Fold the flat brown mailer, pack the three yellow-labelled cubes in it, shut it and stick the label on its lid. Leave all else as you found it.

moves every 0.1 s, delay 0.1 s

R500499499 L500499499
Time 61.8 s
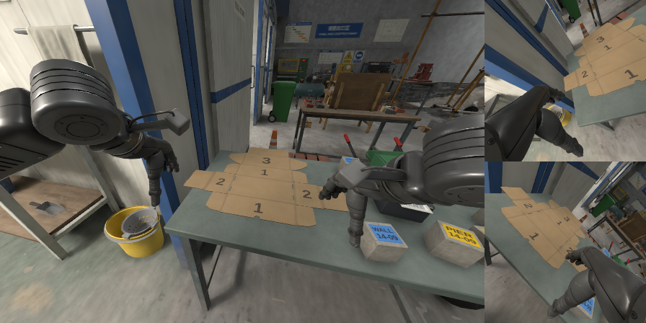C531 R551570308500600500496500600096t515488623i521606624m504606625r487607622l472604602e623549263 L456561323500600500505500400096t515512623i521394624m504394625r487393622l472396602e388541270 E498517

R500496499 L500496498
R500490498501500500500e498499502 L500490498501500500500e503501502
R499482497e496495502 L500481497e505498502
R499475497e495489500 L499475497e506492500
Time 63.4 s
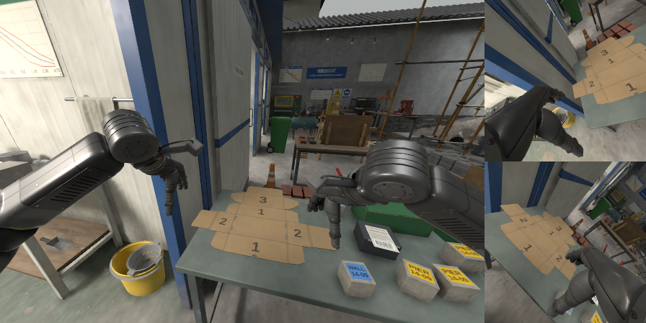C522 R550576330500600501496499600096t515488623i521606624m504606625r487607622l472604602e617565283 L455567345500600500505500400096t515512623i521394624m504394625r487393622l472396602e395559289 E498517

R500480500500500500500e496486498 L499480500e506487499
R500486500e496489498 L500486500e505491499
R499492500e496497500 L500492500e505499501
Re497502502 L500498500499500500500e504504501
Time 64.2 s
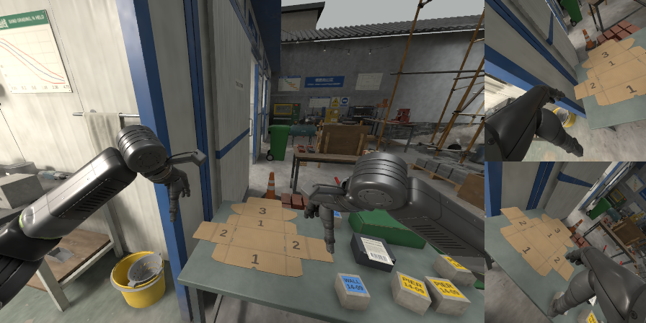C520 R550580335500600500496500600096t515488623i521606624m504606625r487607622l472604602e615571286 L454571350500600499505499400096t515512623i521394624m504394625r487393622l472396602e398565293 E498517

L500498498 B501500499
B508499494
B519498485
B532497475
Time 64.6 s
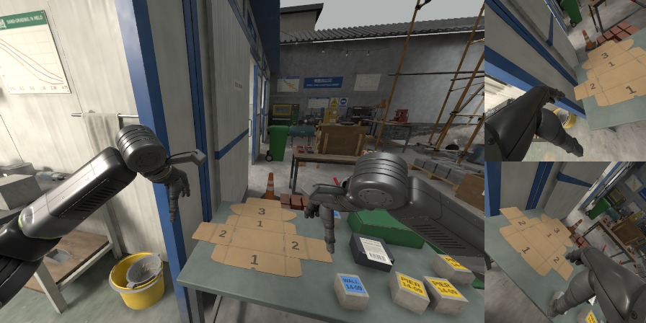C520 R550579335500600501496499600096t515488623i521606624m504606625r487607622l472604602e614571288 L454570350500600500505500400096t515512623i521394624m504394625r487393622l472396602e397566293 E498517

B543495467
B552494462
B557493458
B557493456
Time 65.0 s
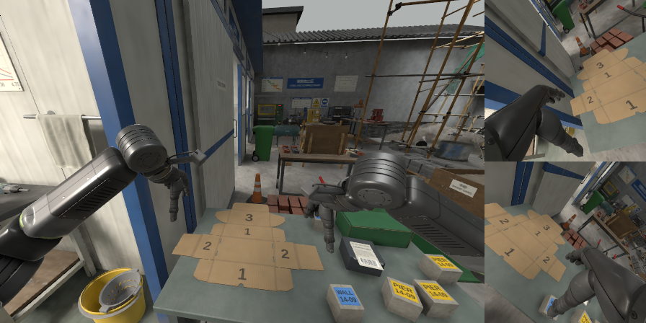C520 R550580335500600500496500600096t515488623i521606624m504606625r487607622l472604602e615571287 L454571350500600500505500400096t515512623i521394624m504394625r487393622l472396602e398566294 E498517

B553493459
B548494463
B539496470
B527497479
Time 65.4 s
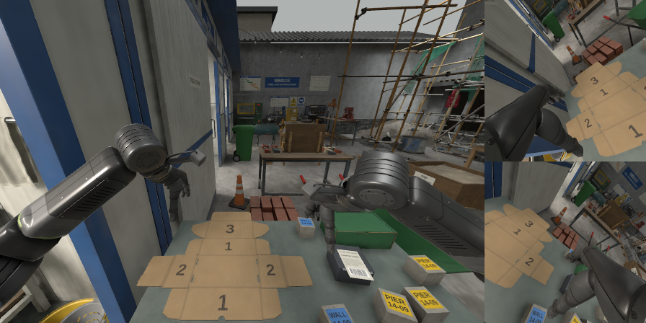C520 R550580334500600500496500600096t515488623i521606624m504606625r487607622l472604602e615571285 L454571349500600499504499400096t515512623i521394624m504394625r487393622l472396602e397565292 E498517

B514499489
hold
hold
hold
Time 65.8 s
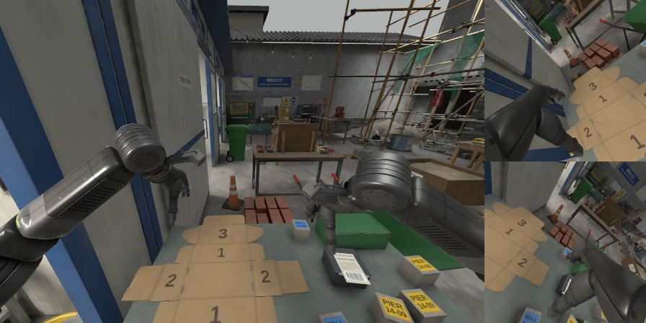C520 R550579334500600500496500600096t515488623i521606624m504606625r487607622l472604602e615571286 L454570349500600500504500400096t515512623i521394624m504394625r487393622l472396602e397565293 E498517

hold
hold
hold
hold
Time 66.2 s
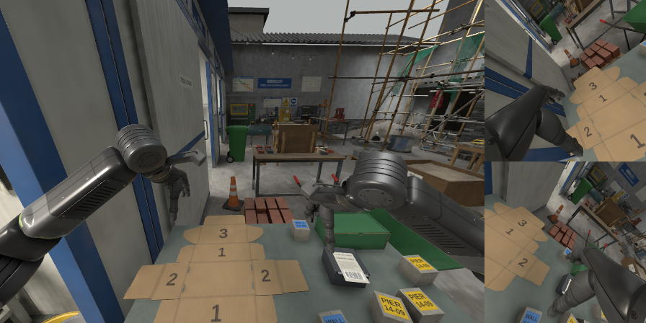C520 R550580335500600500496500600096t515488623i521606624m504606625r487607622l472604602e615571286 L454571350500600499505499400096t515512623i521394624m504394625r487393622l472396602e398565293 E498517

hold
hold
hold
hold
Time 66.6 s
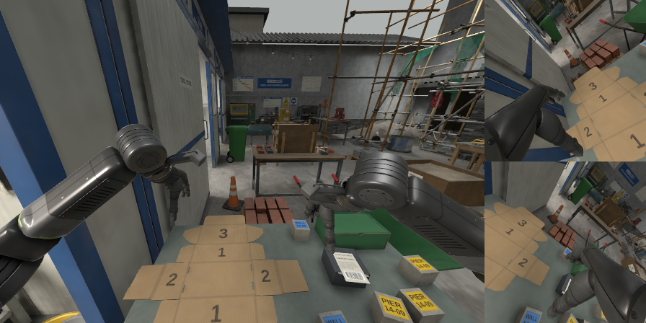C520 R550580335500600500496500600096t515488623i521606624m504606625r487607622l472604602e615571286 L454571350500600500505500400096t515512623i521394624m504394625r487393622l472396602e398565293 E498517

E501510
E503535
E506566
E508590
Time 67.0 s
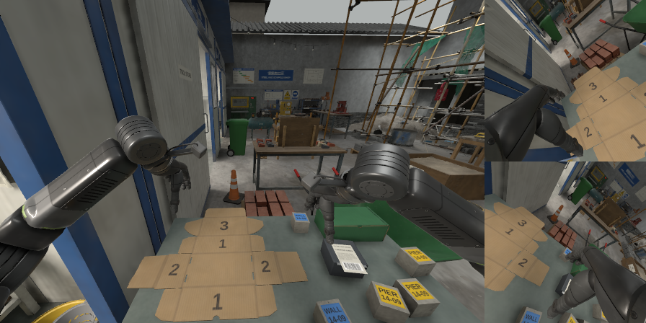C526 R551577334500600500496500600096t515488623i521606624m504606625r487607622l472604602e615568285 L456568350500600499504499400096t515512623i521394624m504394625r487393622l472396602e398563294 E498524

E509594
E507576
hold
hold
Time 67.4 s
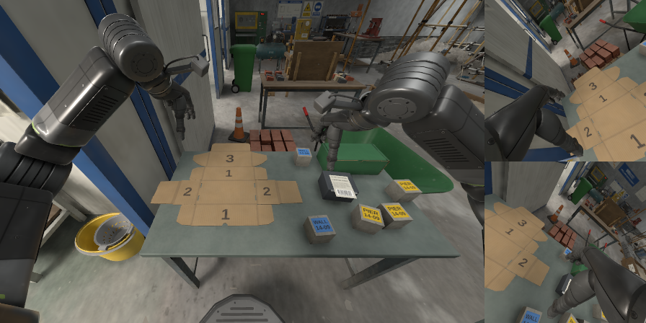C546 R554569335500600500500500600096t515488623i521606624m504606625r487607622l472604602e617561284 L459560354500600500501500400096t515512623i521394624m504394625r487393622l472396602e400555300 E500543

hold
hold
hold
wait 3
Li498500500m500512501r500507501l500501501
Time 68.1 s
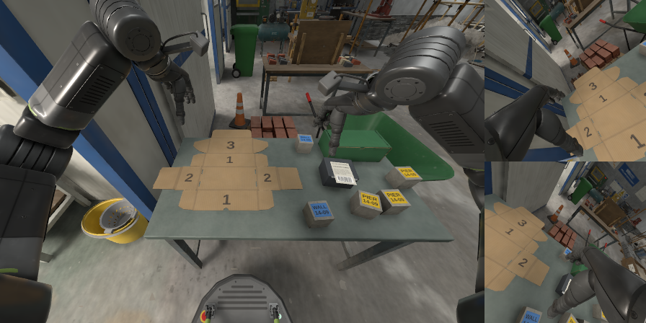C547 R554569335500600500500500600096t515488623i521606624m504606625r487607622l472604602e617560284 L460560354500600500500500400096t515512623i521394624m504394625r487393622l472396602e400555300 E500545

Li496500500m500543488r500533498l502518507
Li495500500m501558464r502561474l505549500
Lm502542455r502553453l507562474
Li498500500m502518467r504528453l505541452
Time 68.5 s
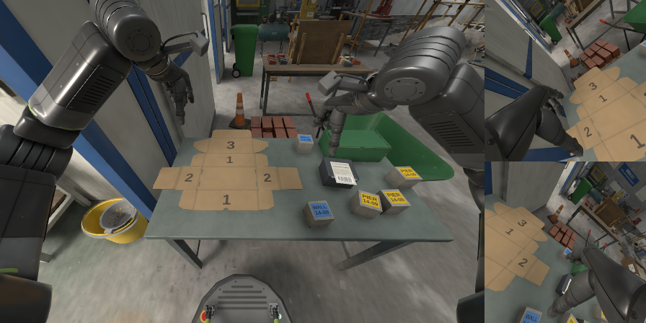C547 R554569335500600500500500600096t515488623i521606624m504606625r487607622l472604602e617560284 L460560354500600500500500400072t515512623i516396624m505454585r490458585l478458590e400555300 E500545

Lm501504487r502506474l503514463
Lm500501493r500501492l500498483
Lr500499495l500499494
Rm500499500 Lm500500497
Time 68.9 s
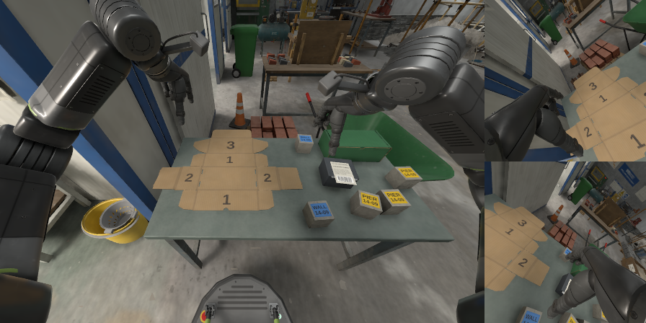C547 R554569335500600500500500600096t515488623i521606624m504606625r487607622l472604602e617560284 L460560354500600500500500400072t515512623i515394624m506456575r490460569l478461561e400554300 E500545

Ri498500500m500488501r500494501l500499500
Ri496500500m500457488r500467498l502482507 Lr500500499
Ri495500500m502443464r502439474l505451500
Rm502459455r502447453l507439474
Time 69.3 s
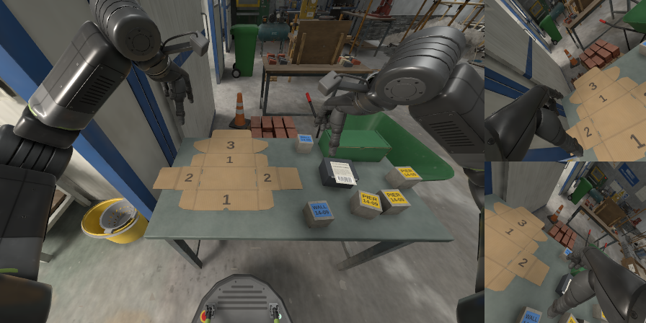C547 R554569335500600500500500600080t515488623i517606624m504561611r486567616l473580609e617560284 L460560354500600500500500400072t515512623i515394624m506456575r490460566l478461560e400554300 E500545

Ri498500500m502482467r504472453l505458452
Rr501494474l503486463
Rm500498493r500499492l500500482
Rr500500498l500501496
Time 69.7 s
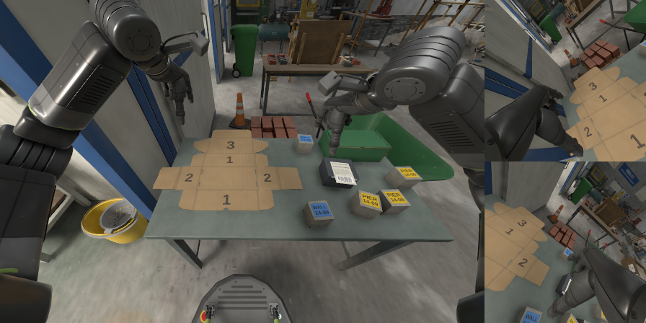C547 R554569335500600500500500600072t515488623i515605624m506543577r490540570l478538563e617560284 L460560354500600500500500400072t515512623i515394624m506456575r490460566l478461560e400554300 E500545

R497505499500497500500t500505501i500495501r500501496l501501497 L497506497500503500500t500495501i500504501e492502495
R490518500500489500500t500510502i500490502 L492522494500511500500t500490502i500510502e481512487
R485531501500483500500t500512501i500488501 L486536491500517500500t500488501i500512501e471523478
R482536502500480500500t500511499i500487494 L484542489500520500500t500489499i500513495e469528474
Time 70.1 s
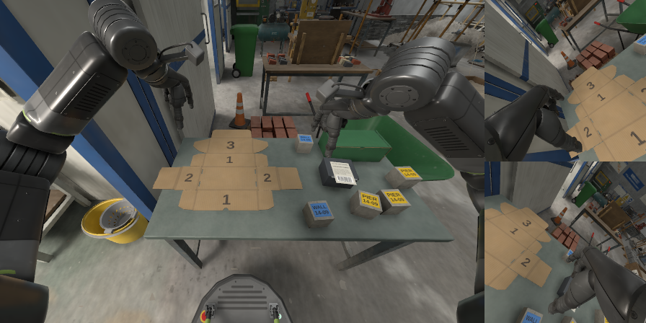C547 R550577336500600500484500599054t515499625i515593625m506543575r490540566l479539560e618564283 L456570352500600500485499401054t515501625i515407625m506456575r490460566l478461560e394559296 E500545

R482536503500480500500t500510494i500489491 L483542489500520499500t500490494i500511491
R482535502500480500500t500511488i501489484 L485541489500520499500t499489488i500512484
R483535502501480500500t501511484i500496492 L485541490500520500500t500489484i500506490
R483536502501480500500t500504491i500497493 L485542490500520500500t500496491i500503493
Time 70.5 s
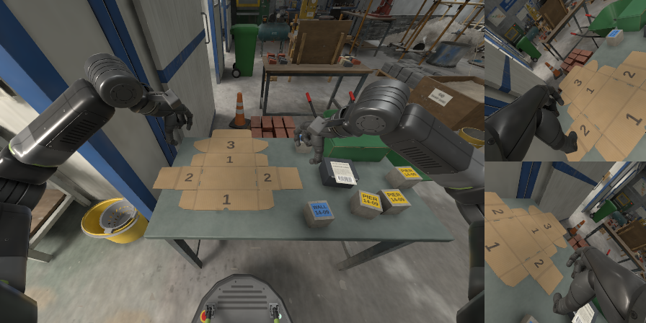C547 R544591337500600500458500591033t516514611i516580611m506543575r490540566l479539560e618571280 L451586348500600500459499409033t516486611i515421610m506456575r490460566l478461560e384568285 E500545

R483535503500480500500t500503495i500499498 L485542490500520500500t500497495i500501498
R483536502500480501500t499503500i500496499m500500499r500500499l500500499 L485542489500520499500t500497500i500504500m500500499r500500499
R483535502500480501500t500502498i500499499r500499500l499500500 L485541489500520500500t500500499i500501499r499500500
R483535502500480500500t500503499i500497499r500500499l500500499 L484541490500520500500t500498499i500502499r499500500
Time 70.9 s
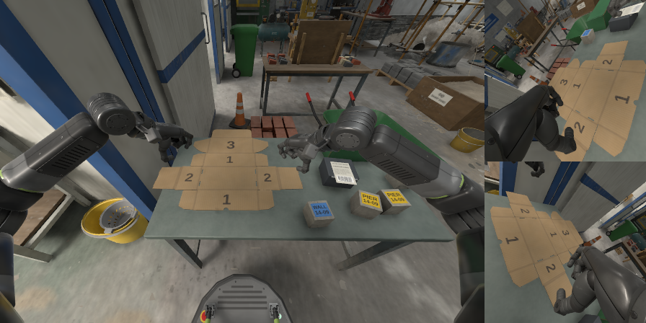C547 R538604338500600500438500578029t516516609i516577609m506543574r490540566l479539559e617578280 L446601345500600500438500421029t515484609i516423609m506456574r490460566l478461560e377575274 E500545

R483536502500480500500t501507498i501493498m500500497r500500497l500501498 L485541490501521500500t501493498i501505498m500500498r500500498l501499498
R483536502501481500500t500499499i500500499m500500501r500501500l501500500 L485542490501520499500t501499498i500499499m500500501r501500500l501500500
R485537502501482500500t500498499r500500501 L487542491500518500500m500500501
R487539502500485500500 L489544492500515500500r500500501
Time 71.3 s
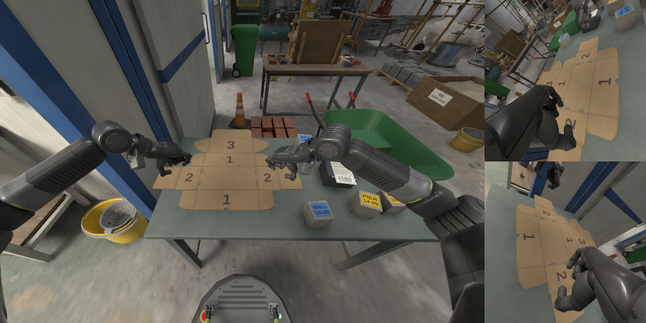C547 R531618339500600500419500559027t516518607i516576607m506543574r490540565l479539559e613585281 L440618341500600500420500440027t516482607i516424607m506457574r490460566l479461559e374579266 E500545

R491542501500489500500l500500501e492514499 L493545494500511500500e501510493
R495545500500494501500 L497547496500507500500e503512495
R498546499501497501500 L500547498e505514498
R499549499 L501549498
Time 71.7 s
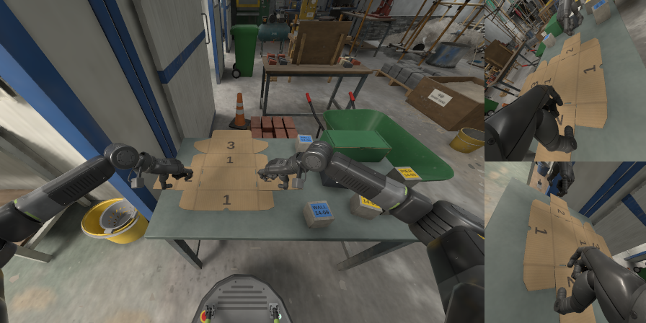C547 R528636340500600500414500550028t516517607i516577607m506543575r490540566l479539560e610591280 L438636340500600500414500450029t516483607i516422607m506456574r490460566l479461559e376584264 E500545

R499541499 L501541499
R500522499 L501522499
hold
hold
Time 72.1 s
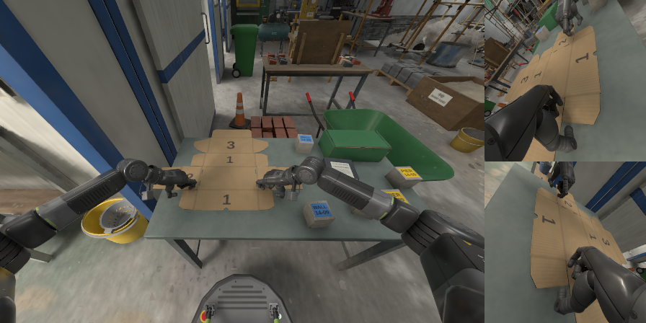C547 R528647340500600500413500550028t516517607i516577607m506543575r490540566l479539560e608595278 L438647340500600500414500450029t516483607i516422607m506456574r490460566l479461559e377588264 E500545

R501499499 L500498499
Li503505503
Li504505503
Li504510497
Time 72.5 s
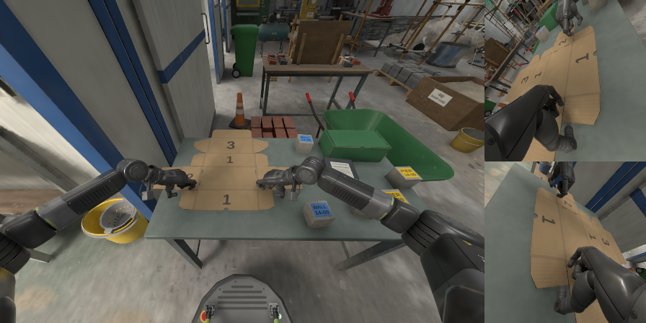C547 R528647340500600500413500550028t516517607i516577607m506543575r490540566l479539560e608595278 L438647340500600500414500450027t516483607i519426610m506456574r490460566l479461559e377588264 E500545

Li503510496
Li502510496
Li502509495
Li501509495
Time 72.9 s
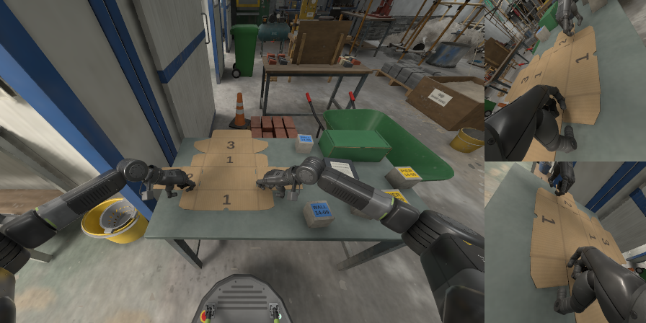C547 R528647340500600500413500550028t516517607i516577607m506543575r490540566l479539560e608595278 L438647340500600500414500450021t516483607i522439604m506456574r490460566l479461559e377588264 E500545

Li500508494
Li499507494
Li499507493
Li499506493
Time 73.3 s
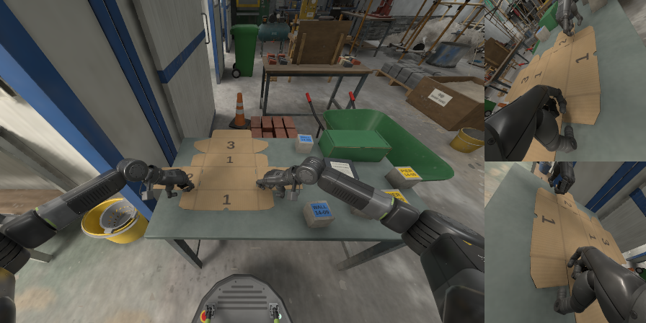C547 R528647340500600500413500550028t516517607i516577607m506543575r490540566l479539560e608595278 L438647340500600500414500450015t516483607i521450595m506456574r490460566l479461559e377588264 E500545

Li499506493
Li499505493
Li499505493
Li500504492
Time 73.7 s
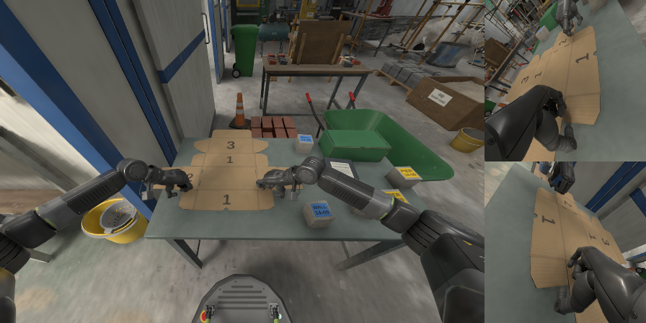C547 R528647340500600500413500550028t516517607i516577607m506543575r490540566l479539560e608595278 L438647340500600500414500450012t516483607i520456586m506456574r490460566l479461559e377588264 E500545

Li500504492
L501498499i500503493
Li500504494
Li499504495
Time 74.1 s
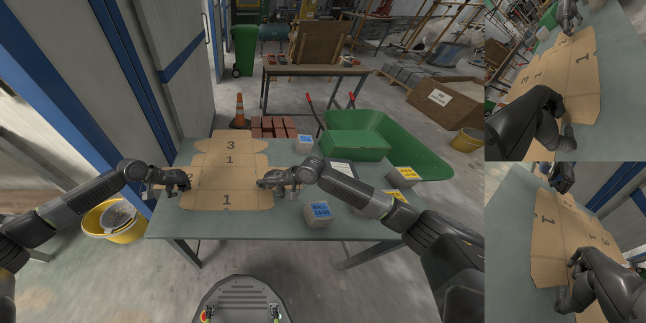C547 R528647340500600500413500550028t516517607i516577607m506543575r490540566l479539560e608595278 L438647340500600500414500450010t516483607i520461577m506456574r490460566l479461559e377588264 E500545

Li499504495
hold
hold
Ri504495503
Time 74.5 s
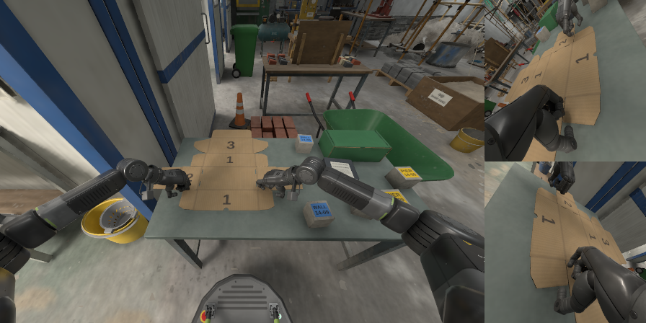C547 R528647340500600500413500550028t516517607i516577608m506543575r490540566l479539560e608595278 L438647340500600500414500450008t516483607i519465572m506456574r490460566l479461559e377588264 E500545

hold
Ri504490497
Ri503490496
Ri502490496
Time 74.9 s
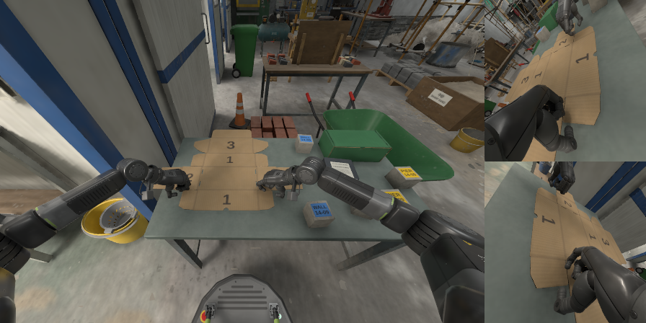C547 R528647340500600500413500550023t516517607i521566606m506543575r490540566l479539560e608595278 L438647340500600500414500450008t516483607i519465572m506456574r490460566l479461559e377588264 E500545

Ri501491495
Ri500491495
Ri500492494
Ri499493494
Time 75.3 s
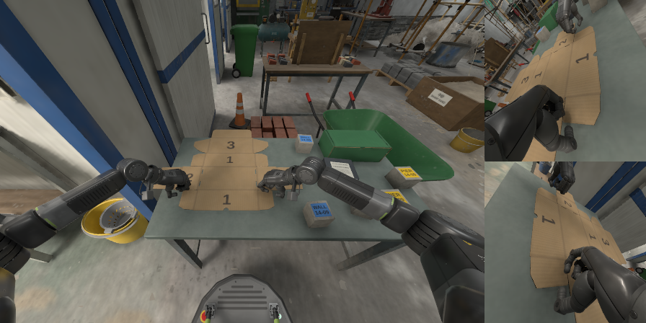C547 R528647340500600500413500550017t516517607i522555600m506543575r490540566l479539560e608595278 L438647340500600500414500450008t516483607i519465572m506456574r490460566l479461559e377588264 E500545

Ri499493493
Ri499494493
Ri499494493
Ri499495493
